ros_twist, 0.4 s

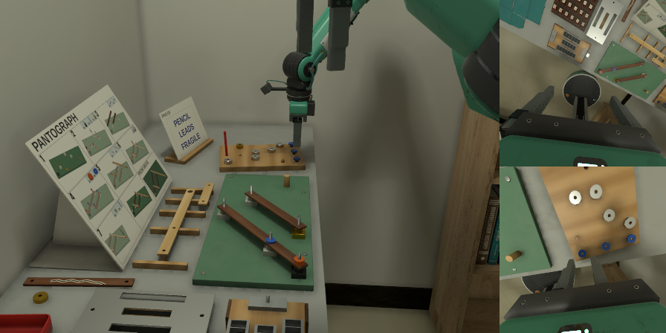R 309 -574 863, 0 -1 -100, -30 -95 1, 31. L 494 73 1237, 0 0 -100, 0 -100 0, 110. Base. Camera 723 698 1361, -20 -90 -40, -98 21 0

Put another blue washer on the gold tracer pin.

right_twist: {linear: {x: -0.001, y: 0.001, z: -0.006}, angular: {x: 0.00, y: 0.00, z: 0.00}}
right_gripper: {position: 0.031}
left_twist: {linear: {x: 0.000, y: 0.000, z: 0.000}, angular: {x: 0.00, y: 0.00, z: 0.00}}
left_gripper: {position: 0.110}
cmd_vel: {linear: {x: 0.000, y: 0.000}, angular: {z: 0.000}}
